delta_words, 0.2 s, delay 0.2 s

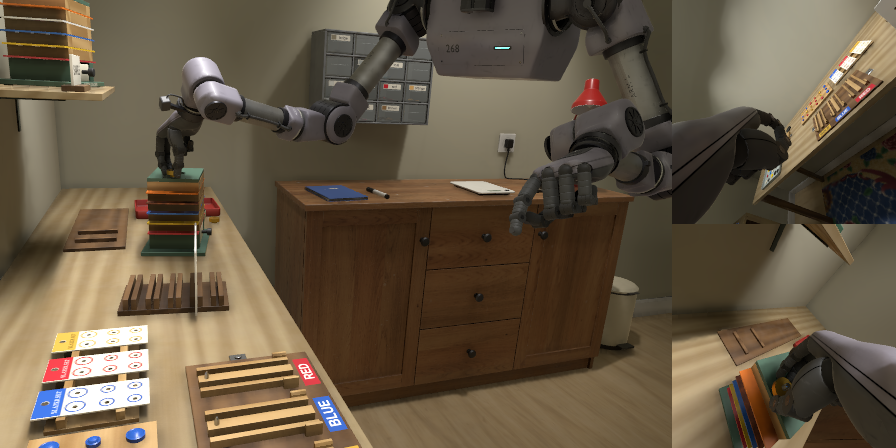R -353 204 1166, 0 100 -1, -72 1 70, 24, tips 15 27 125, 22 66 126, 5 67 126, -11 40 66, -27 38 59. L 287 176 642, -10 85 -51, 83 36 44, 0, tips 32 -78 94, 26 -110 121, 5 -40 64, -11 -38 59, -27 -36 54. Base. Camera 396, 1 26 97, 100 -5 0

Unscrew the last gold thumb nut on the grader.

R right 1 up 1 cw 3 close 18t502521493i499492497m500490495r500500497l500500498 L right 0 tipaway 0t500500500i500501500m500500501r500500500l500500500 B500500500
